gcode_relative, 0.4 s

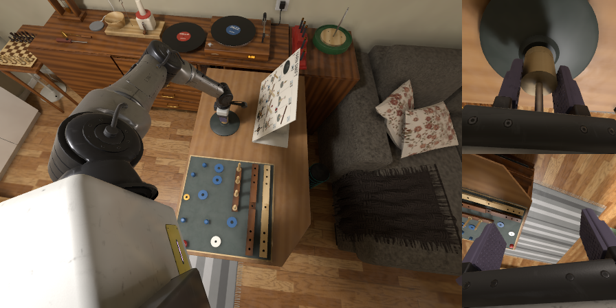R 545 -251 513, 0 0 -100, 0 -100 0, 94. L 381 579 71, 0 0 -100, -57 -82 0, 39. Base. Head 66 68. Camera 183 52 907, 15 35 -92, 91 -41 0

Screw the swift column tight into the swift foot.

T2 G91 G1 X0.0 Y0.0 Z0.0 A0.0 B0.0 C-47.6 S0.0
